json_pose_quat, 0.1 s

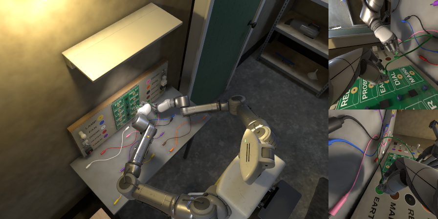R 786 -179 71, 88 2 -48, -2 100 0, 0, tips 17 39 134, 17 61 135, 7 49 68, -11 47 60. L 784 -52 183, 83 -11 -55, 13 99 0, 0, tips 17 -39 135, 18 -61 135, 7 -48 67, -11 -47 60. Base. Camera 113 529 1492, 35 -43 -83, -72 -69 6
{"right": {"position": [0.786, -0.179, 0.071], "rotation": [0.510, -0.009, 0.860, 0.007], "gripper": 0.000, "thumb": [0.017, 0.039, 0.134], "index": [0.017, 0.061, 0.135], "middle": [0.007, 0.049, 0.068], "ring": [-0.011, 0.047, 0.060]}, "left": {"position": [0.784, -0.052, 0.183], "rotation": [0.476, 0.055, 0.877, -0.032], "gripper": 0.000, "thumb": [0.017, -0.039, 0.135], "index": [0.018, -0.061, 0.135], "middle": [0.007, -0.048, 0.067], "ring": [-0.011, -0.047, 0.060]}, "base": [0.000, 0.000, 0.000]}

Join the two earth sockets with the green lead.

{"right": {"thumb": [0.019, 0.059, 0.127], "index": [0.021, 0.043, 0.128]}, "left": {"position": [0.784, -0.051, 0.182], "thumb": [0.016, -0.049, 0.132], "index": [0.018, -0.053, 0.132], "middle": [0.007, -0.049, 0.067], "ring": [-0.011, -0.046, 0.061]}}
